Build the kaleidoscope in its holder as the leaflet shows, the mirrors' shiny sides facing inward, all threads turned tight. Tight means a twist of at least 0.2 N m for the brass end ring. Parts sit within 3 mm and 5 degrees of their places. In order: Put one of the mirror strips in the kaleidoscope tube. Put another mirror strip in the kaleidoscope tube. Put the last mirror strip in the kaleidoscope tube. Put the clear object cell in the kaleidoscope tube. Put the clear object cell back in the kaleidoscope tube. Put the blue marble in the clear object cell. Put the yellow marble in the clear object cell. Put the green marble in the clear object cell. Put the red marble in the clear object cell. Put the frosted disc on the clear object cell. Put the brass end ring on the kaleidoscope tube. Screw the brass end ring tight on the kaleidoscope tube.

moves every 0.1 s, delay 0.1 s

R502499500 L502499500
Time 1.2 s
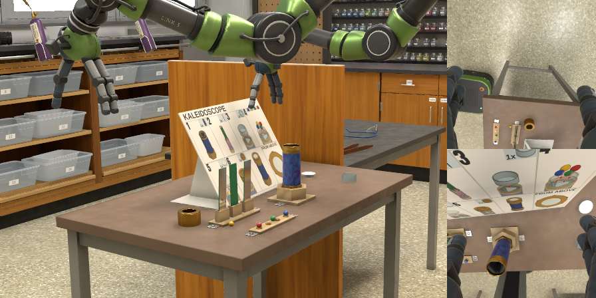C511 R529564787494600502557502582126t500425646i512574647m488574647e613519751 L429539594498600500419499558126t500575645i512426647m488426647e524509609

B500495500
B501484500
B503468500
L505495505 B504454500
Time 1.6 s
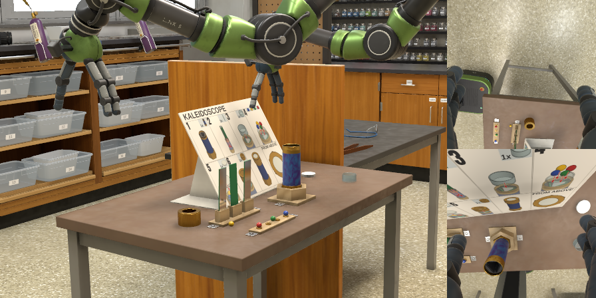C511 R531563789495600502557501582126t500425646i512574647m488574647e615519753 L431540596499600500418499558126t500575645i512426647m488426647e525509611

B504445500
B504443500
B505446500
B504456500
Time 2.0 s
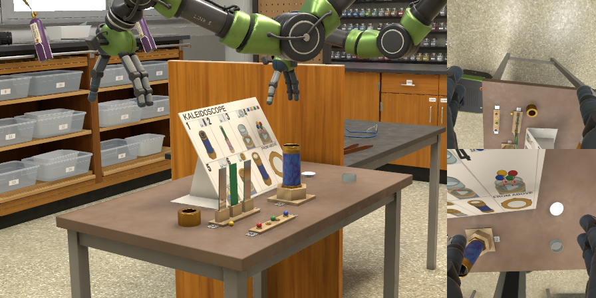C511 R546564810494600501557502582126t500425646i512574647m488574647e627519770 L446538617498600499419499558126t500575645i512426647m488426647e538510629

B502470501
B501487500
hold
hold
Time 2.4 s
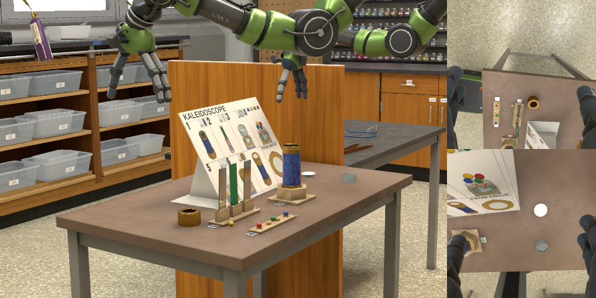C511 R552564818494600501557502582126t500425646i512574647m488574647e635519781 L452538625498600499418499558126t500575645i512426647m488426647e545509639

hold
hold
hold
hold
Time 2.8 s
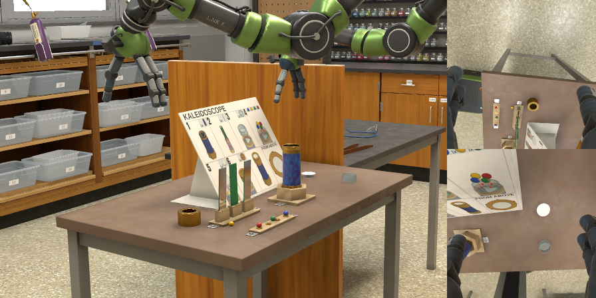C511 R550564816495600502557502582126t500425646i512574647m488574647e635519780 L450539623499600500418499558126t500575645i512426647m488426647e545509639

hold
hold
hold
hold
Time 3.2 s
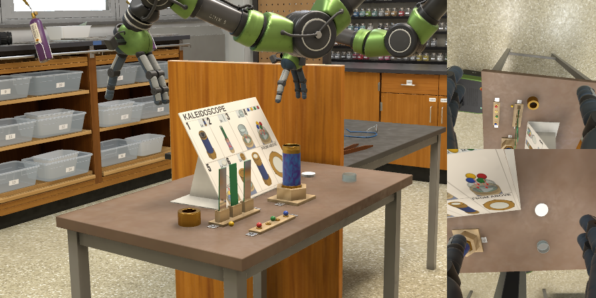C511 R551564817494600502557502582126t500425646i512574647m488574647e635519781 L451539624499600500419499558126t500575645i512426647m488426647e545509639

hold
hold
L505499504500500501500t500492500i500508500m500508500
L507502507501500502500t500488500i500512500m500512500
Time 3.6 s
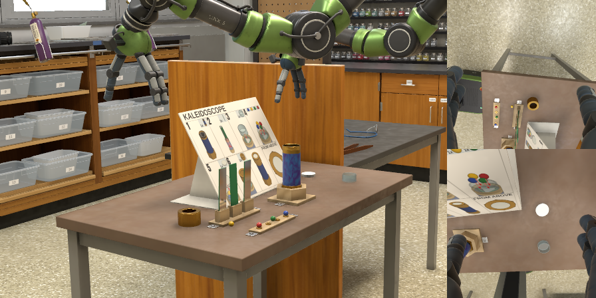C511 R551564817494600502557502582126t500425646i512574647m488574647e635519781 L451539624498600500418499558126t500575645i512426647m488426647e545509639

L511506512502500505500t500489500i500511500m500511500
L515510518503500507500t500489500i500511500m500511500
L520513524504500509500t500489500i500511500m500511500
L523515529504500510500t500489500i500511500m500511500
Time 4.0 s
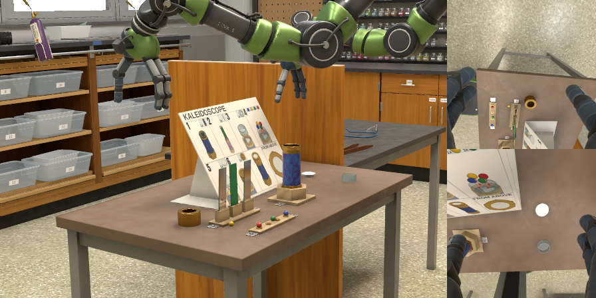C511 R551564817494600502557502582126t500425646i512574647m488574647e635519781 L454542628493600502419493558102t500560646i512441647m488441647e550514641

L525516531504500510500t500489500i500511500m500511500
L525516532504500509500t500489500i500511500m500511500
L525517531504500508500t500489500i500511500m500511500
L525517530503501507500t500489500i500511500m500511500
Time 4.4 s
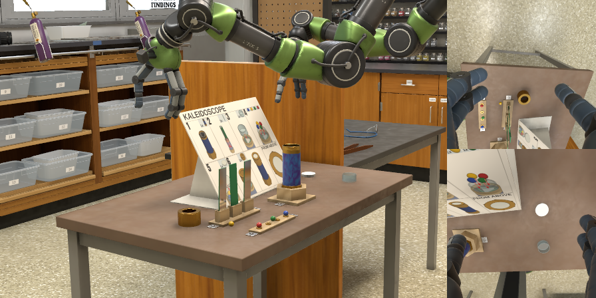C511 R551564817494600502557502582126t500425646i512574647m488574647e635519781 L462547639481598507420481557075t500547646i512455647m488455647e563526646

L525517530503501506500t500489500i500512500m500512500
L524517531503500505500t500488500i500512500m500512500
L524517531503500505500t500488500i500512500m500512500
L524517532502500505500t500487500i500513500m500513500
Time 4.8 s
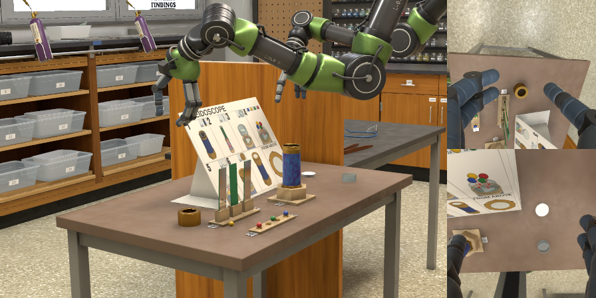C511 R551564817494600502557502582126t500425646i512574647m488574647e635519781 L470553649474596510422473557048t500533646i512468647m488468647e575533652

L525516531502500505500t500495499i500504499m500504499
L525516531502500505500t500484495i500513497m500513497
L525517531502500505500t500496499i500503499m500503499
L524517531502501504500t500487496i500510498m500510498
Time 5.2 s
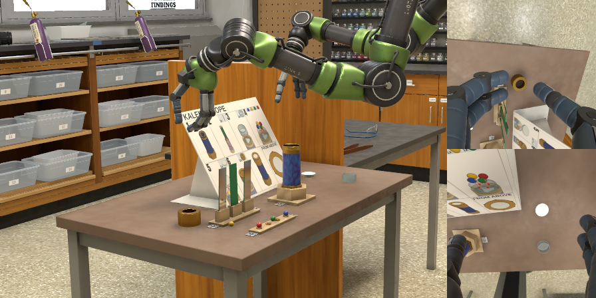C511 R551564817494600502557502582126t500425646i512574647m488574647e635519781 L477559660469594512424467556022t500519644i512480645m488480645e588538657

L524517531502501504500t500504502i500499501m500499501
L524517531502500504500t500496499i500504499m500504499
L524517531502500504500t500506503i500497502m500497502
L524517531502500504500i500497501m500497501
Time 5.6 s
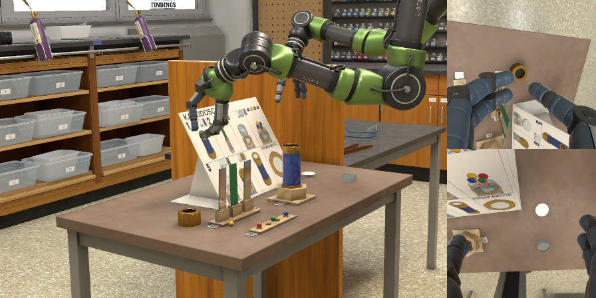C511 R551564817494600502557502582126t500425646i512574647m488574647e635519781 L485565671464592514426463555016t500516644i512483645m488483645e601541660

L524517531502500504500
L525517531502500504500
L524517531502500504500t500501500
L524517531502500504500
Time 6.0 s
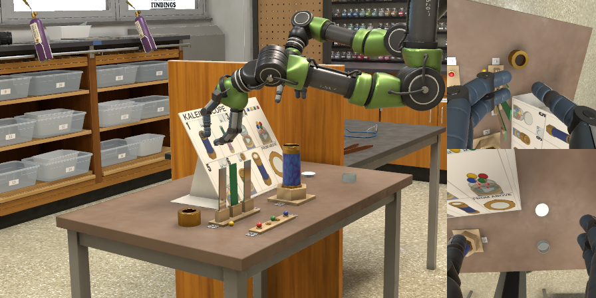C511 R551564817494600502557502582126t500425646i512574647m488574647e635519781 L493572682460590516427458555023t500520646i512480646m488480646e612542661

L524517531502501504500
L524517531502501504500
L524517530502500504500
L523517530502500504500
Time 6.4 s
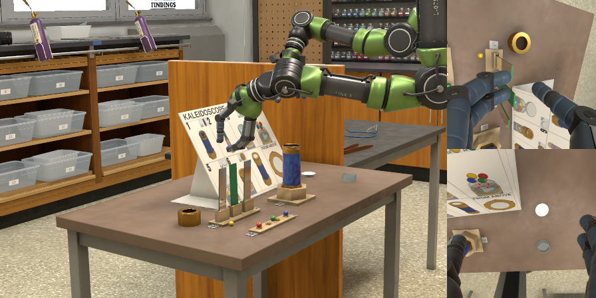C511 R551564817494600502557502582126t500425646i512574647m488574647e635519781 L501578693456588518430454554024t500521646i512480646m488480646e622541660

R501499499 L522515528
L519513525501501503500
L515510519501500502500
L511507513501500502500
